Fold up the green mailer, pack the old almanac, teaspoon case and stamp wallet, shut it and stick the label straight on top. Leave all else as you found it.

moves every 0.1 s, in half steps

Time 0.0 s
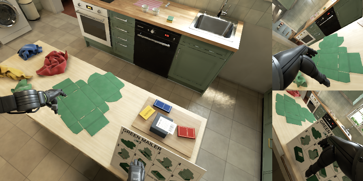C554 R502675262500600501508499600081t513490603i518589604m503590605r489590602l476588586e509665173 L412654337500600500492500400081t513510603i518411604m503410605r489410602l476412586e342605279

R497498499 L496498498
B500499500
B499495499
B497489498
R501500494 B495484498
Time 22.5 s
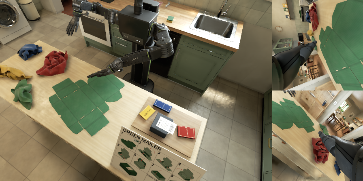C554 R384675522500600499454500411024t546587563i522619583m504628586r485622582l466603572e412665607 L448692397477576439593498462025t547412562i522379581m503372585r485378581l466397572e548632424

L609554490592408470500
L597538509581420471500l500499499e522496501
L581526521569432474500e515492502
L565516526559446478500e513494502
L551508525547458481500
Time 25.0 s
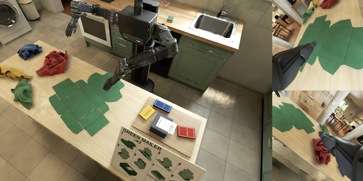C554 R381678520508599493453498412025t546587563i522621581m504628586r485622582l466603572e412670605 L472701404521598505595479522025t547412562i522379581m503372585r485378581l466396570e555632425

R478540476483502480500e493554474 L504500502
R477546467481502477500e491560466
R479554454480498475500e487564456
R482560440481496472500e484566447
R487564426482494474500e482566436
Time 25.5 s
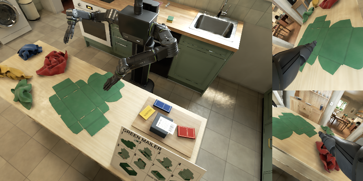C554 R377690511527594480452495412025t546587563i522621581m504628586r485622582l466603572e409684597 L473701404521598505595479522025t547412562i522379581m503372585r485378581l466396570e555632424

R497566411482490474500e479566424
R505566394483486475500e475562414
R516564380484482477500e474556404
R526558367487480480500e470546394
R537552358491478485500e469534385
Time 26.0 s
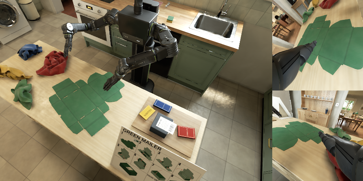C554 R378704487549584475462494408025t546587563i522621581m504628586r485622582l466603572e403696577 L472701404521598505595479522025t547412562i522379581m503372585r485378581l466396570e555632425

R545544352494474490500e467520382
R553534353495472496500e468506379
R555526356499472503500e468490379
R553518364502472511500e471476380
R548510376506474517500e471462384
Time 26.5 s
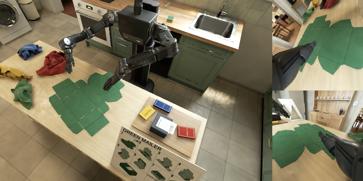C554 R390713454556582486483495402025t546587563i522621581m504628586r485622582l466603572e396697550 L473701404521598505595479522025t547412562i522379581m503372585r485378581l466396570e555632425

R540504389507476524500e474450392
R527500403508480528500e475438402
R513494417508482533500e481432411
R498488431508486535500e482426422
R482482443509488537500e488424430
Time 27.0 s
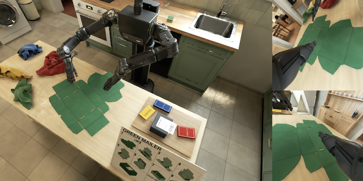C554 R395713433539592501501501400025t546587563i522621581m504628586r485622582l466603572e391683528 L473701404521598505595479522025t547412562i522379581m503372585r485378581l466396570e555632425

R470478455509492537500e490424438
R462474465509494537500e495428449
R455470473506498536500e497436460
R454468482505500532500e498438466
R458468488505500527500e500448474
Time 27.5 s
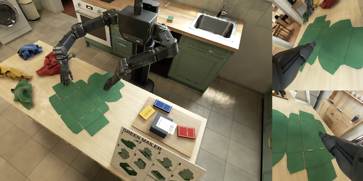C554 R386709425515599508504508400025t546587563i522621581m504628586r485622582l466603572e390668518 L473701404521598505595479522025t547412562i522379581m503372585r485378581l466396570e555631425

R463472492503500524500e501458478
R472476496502502518500e501472483
R480484498501502513500e502480487
R491490501
hold
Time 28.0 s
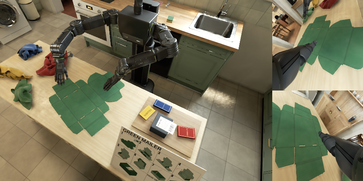C554 R378704424500599510502510401025t546587563i522621581m504628586r485622582l466603572e390661515 L473701404521598505595479522025t547412562i522379581m503372585r485378581l466396570e555632425

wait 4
R504498502
R504496502
hold
hold
hold
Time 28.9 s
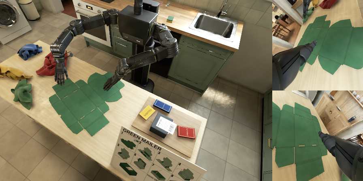C554 R378704424500599510502510401025t546587563i522621581m504628586r485622582l466603572e389661516 L473701404521598505595479522025t547412562i522379581m503372585r485378581l466396570e555632425

R502540503 L503540501
R502580503 L503582501e480536491
R502612503 L504612502e474550488
R503610501 L502610503e473548491
R502576503 L502576503e480536494
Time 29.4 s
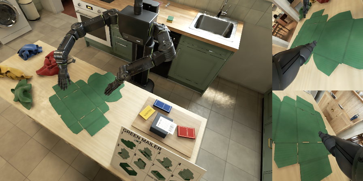C554 R378720424500599511502511401025t546587563i522621581m504628586r485622582l466603572e391668515 L473718404521598505595478522025t547412562i522379581m503372585r485378581l466396570e552639423

R504536502 Le491524496
hold
R504498502500498500500 L504498502500500500500
hold
R501498502
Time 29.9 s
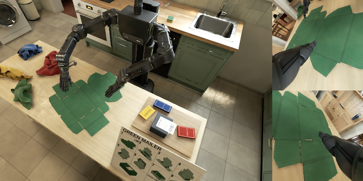C554 R378725424500599511503511401025t546587563i522621581m504628586r485622582l466603572e392670515 L473723404521598505595478522025t547412562i522379581m503372585r485378581l466396570e551641422

hold
R501502502 L501504502
R500526500 L498528501
R501552497 L497554499
R501558497 L497556499
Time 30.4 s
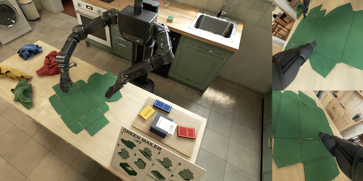C554 R378729424500599511503511401025t546587563i522621581m504628586r485622582l466603572e393672514 L472727404521598505595478522025t547412562i522379581m503372585r485378581l466396570e549644422

R501546497 L500546500
R501532502 L501532502
R502524503m499499501 L502526503m501501501e497528499
R502522503m499499502 L501522502m501503504e497526499
Ri500499501m500499502r500499501 Lm502504506e497522499
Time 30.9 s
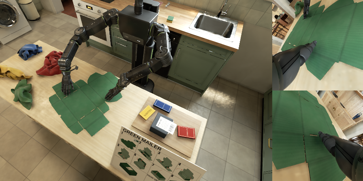C554 R378736423500600508503508400028t546587563i522622580m503633580r485623580l466603572e395676512 L472734404519598504596481523026t547412562i522379581m502369581r485377581l466396570e549650422

Rm500497504r501499502 Lm502505507r500501500
Rm500495507r501499502 Lm502504506
Rm500494508 Lm502504505
R502510503i500498502m500495507 L501512497m502505506r499500499
R511508521511492498500i501498503m500493509 L502512485502496492500m502506508
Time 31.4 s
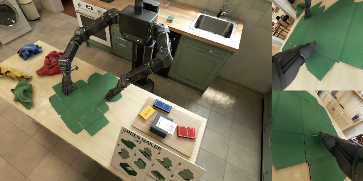C554 R378736423499600507503507400028t546587563i522621580m504633580r485623580l466603572e395676513 L472734404517598504596483523027t547412562i522379581m503368581r486379583l466396570e550651422

R522508543513486499500m500492509 L503512470503492493500m502506507r499499498
R530510561516480499500i501497503m501492510 L504512460503488493500m499506508r498499498
R531510570516478499500i501496504m503491511 L504512457502484496500m498506508
R532512572517476501500m503491511r501497503 L503514456502484496500m494506508r498499497
R535512572517474501500m504490512r501497504 L498514454501482497500m493506508r500500498
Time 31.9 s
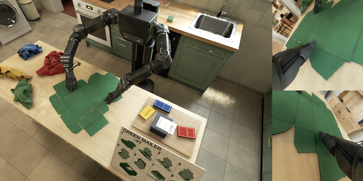C554 R383736434497599511515511402029t546587563i522622579m501634578r485624579l466603572e389675524 L472734396514599505594485529027t547412562i523379581m512368581r486380584l466396570e550653422

R537514571519474500500m505489513r501496505 L491514459501482497500m492506508r499498497
R540514569519474500500r502495506 L483514461501484497500m492507509r498498496
R543514565520474502500m506487514r502494506 L475514464501484497500m492508509r497498495
R549516564521472504500i501495506m506486515r502494506 L471514468501484497500m492508510
R554518561521472504500m507485516 L468514475500486496500i500501501m492510511r499499497
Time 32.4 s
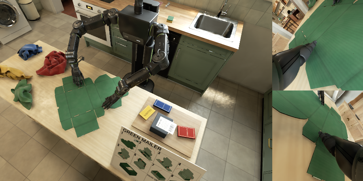C554 R391735448493599514532516407028t546587563i523622579m501634578r483622581l466603572e386673535 L467735387510599505591489540027t547412562i522379581m508367581r484379582l466396570e545657422

R556518557520472502500m507484517r503495506 L464514480501486494500m491511512r501500500
R560520552519472500500i500494507m508483518r504495506 L460514485502488496500m491512512r501500501
R564520547517474501500i500493507m508482518r505495506 L458516488502488496500m491513512
R567522544517476501500m509482519r506495505 L458516493501490494500i501501500m492513512r501500501
R571522539518478503500i500494506m509481519 L458516497503492493500i501500500
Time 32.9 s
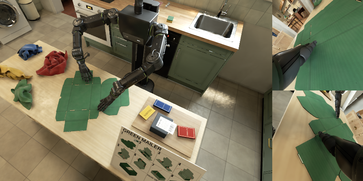C554 R404734458490599514547517413027t546587563i522620581m500632580r483621582l466603572e385673542 L458736384507600504588492547025t547412562i522380582m501370584r485378581l466396570e535660424

R573520535518482503500i500494506r506496504 L460516499503492493500m496514513
R575520531518484503500i500494506m510479519r506496505 L460516503i500499500m497515513
R574520525517484504500m511479520r506495505 L459516506505494492500m497515513
R576522521517484504500i501494506m511478520r505497504 L460516511505494492500m500512511
R579522517517486504500r504498502 L459516513i500499499m501511510
